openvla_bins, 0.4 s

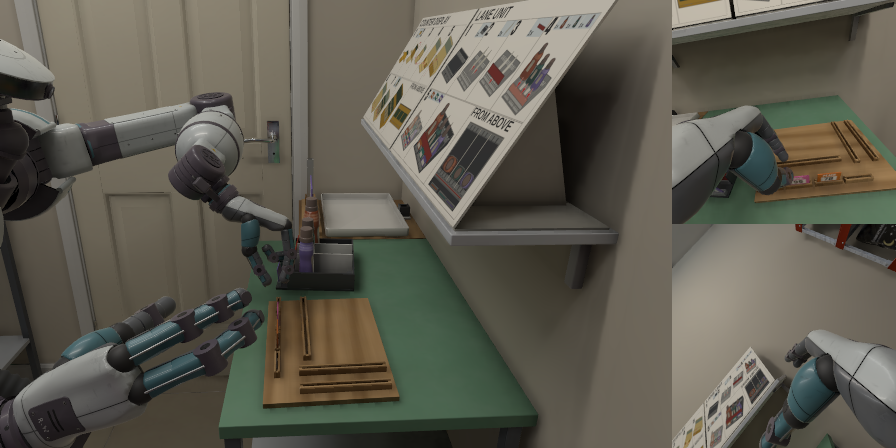R -141 87 484, 58 -44 69, 73 -11 -68, 119, tips 21 -14 152, 30 130 154, 6 130 155. L -121 101 949, 15 99 -1, -95 15 -29, 3, tips 21 -41 153, 24 -76 155, 9 -54 93. Camera 548, 2 -93 -36

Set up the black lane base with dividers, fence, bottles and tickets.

128 128 128 128 128 128 255 128 128 128 128 128 128 128 128 128 134 162 88 128 125 127 8 128 128 128 128 128 128 128 128 128
